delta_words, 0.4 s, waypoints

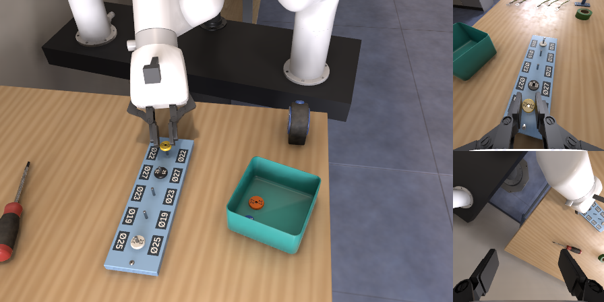R -295 237 695, 3 100 -1, 47 -2 -88, 89. L -126 503 483, 7 60 -80, -100 0 -9, 21. Camera 565, -2 76 66, 100 3 0

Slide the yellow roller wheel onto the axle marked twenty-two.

L down 7 close 12
